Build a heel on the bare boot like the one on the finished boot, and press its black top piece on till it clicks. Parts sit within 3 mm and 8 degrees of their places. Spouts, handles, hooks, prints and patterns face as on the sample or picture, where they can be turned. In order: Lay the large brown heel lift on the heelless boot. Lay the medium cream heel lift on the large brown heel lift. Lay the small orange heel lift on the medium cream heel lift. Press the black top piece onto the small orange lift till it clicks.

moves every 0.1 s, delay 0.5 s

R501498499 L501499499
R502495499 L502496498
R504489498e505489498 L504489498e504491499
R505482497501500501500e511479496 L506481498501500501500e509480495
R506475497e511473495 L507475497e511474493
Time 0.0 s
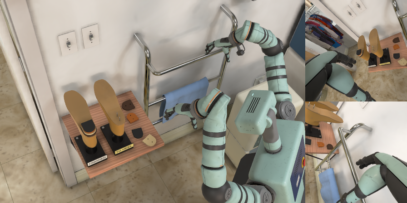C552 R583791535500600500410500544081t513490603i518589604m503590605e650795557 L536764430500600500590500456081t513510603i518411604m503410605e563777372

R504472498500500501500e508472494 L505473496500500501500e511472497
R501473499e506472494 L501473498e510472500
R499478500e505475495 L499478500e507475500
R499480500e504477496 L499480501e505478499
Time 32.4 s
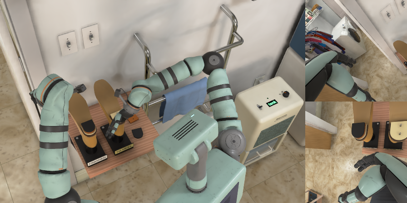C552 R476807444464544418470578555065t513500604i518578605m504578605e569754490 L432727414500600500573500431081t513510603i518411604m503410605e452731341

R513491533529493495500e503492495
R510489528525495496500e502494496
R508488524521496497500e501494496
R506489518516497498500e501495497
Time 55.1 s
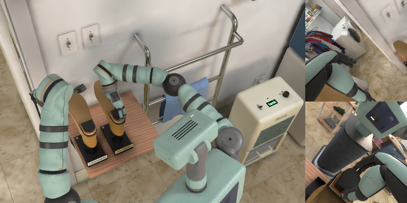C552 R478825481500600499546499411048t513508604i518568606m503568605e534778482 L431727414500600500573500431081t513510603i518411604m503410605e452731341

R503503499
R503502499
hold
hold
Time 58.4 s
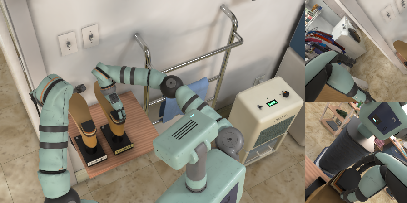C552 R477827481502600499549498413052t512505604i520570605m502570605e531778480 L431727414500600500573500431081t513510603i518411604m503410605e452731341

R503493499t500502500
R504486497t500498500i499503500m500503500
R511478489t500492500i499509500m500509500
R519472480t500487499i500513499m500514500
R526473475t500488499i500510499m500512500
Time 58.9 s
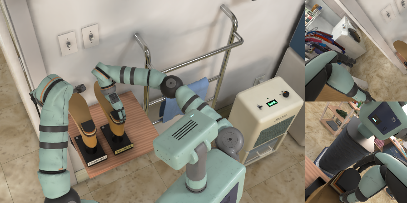C552 R477827481502600499549498413058t512503604i519574606m503574605e531778480 L431727414500600500573500431081t513510603i518411604m503410605e452731341

R529476471499500501500i500507499
R528479472
R524482476m500501500
R517487483e510501506
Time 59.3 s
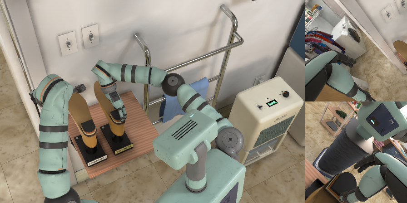C552 R480820478502600499550498413068t512499604i518580606m503580605e537773483 L431727414500600500573500431081t513510603i518411604m503410605e452731341

R510491490e506504504
R505496495e502501501
Re499502500
R502498499
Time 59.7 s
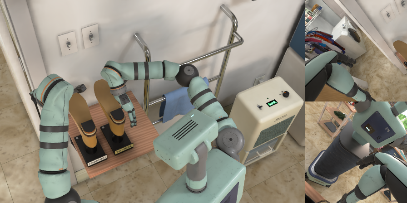C552 R490810466500600499550499413081t512489603i518589604m503589605e549770490 L432727414500600500573500431081t513510603i518411604m503410605e452731341

hold
hold
hold
hold
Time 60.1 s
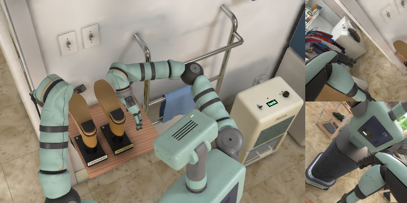C552 R494807463501600499550499413081t512489603i518588605m503589605e550770491 L431727414500600500573500431081t513510603i518411604m503410605e452731341

hold
hold
hold
hold
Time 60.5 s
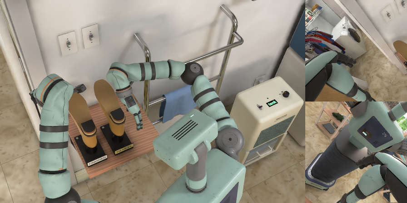C552 R494807462501600499550498413081t512489603i518588605m503589605e551771491 L432727414500600500573500431081t513510603i518411604m503410605e452731342

hold
hold
hold
hold
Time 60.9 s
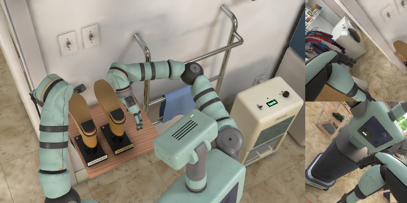C552 R494807462501600498550498413081t512489603i518588605m503589605e551771491 L431727414500600500573500431081t513510603i518411604m503410605e452731342

hold
hold
hold
hold
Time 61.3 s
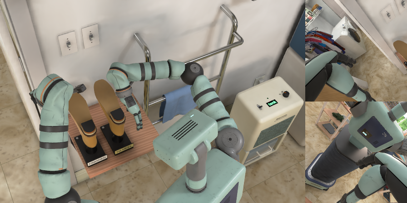C552 R494807462501600498550498413081t512489603i518588605m503589605e551771491 L431727414500600500573500431081t513510603i518411604m503410605e452731342

done
